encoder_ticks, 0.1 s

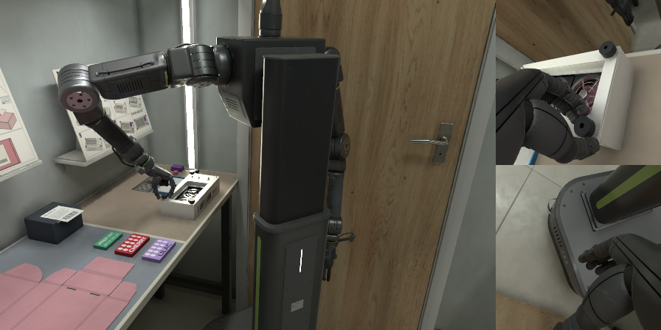R joints 2 22 -118 37 -31 -17 26, 0 -290 511, 29 -49 -82, -41 71 -57, 81, tips 13 -10 103, 18 89 104, 3 90 105, -11 90 102, -24 88 86. L joints 64 79 -121 114 113 -25 -87, 259 278 838, -1 1 -100, -2 100 1, 24, tips 13 -21 105, 20 -58 106, 5 -58 106, -8 -34 52, -18 -33 48. Torso joints 830. Base. Camera -882 588 1400, 81 -46 -36, -48 -88 2
2066,2296,701,2473,1696,1851,2345,81,13,-10,103,18,89,104,3,90,105,-11,90,102,-24,88,86,2776,2947,674,3342,3331,1768,1054,24,13,-21,105,20,-58,106,5,-58,106,-8,-34,52,-18,-33,48,830,0,0,2048

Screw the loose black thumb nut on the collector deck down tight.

2067,2296,701,2473,1697,1852,2345,81,13,-10,103,18,89,104,3,90,105,-11,90,102,-24,88,86,2764,2979,657,3375,3279,1879,1194,25,13,-21,105,20,-57,106,6,-58,105,-9,-34,53,-18,-33,49,830,0,0,2048
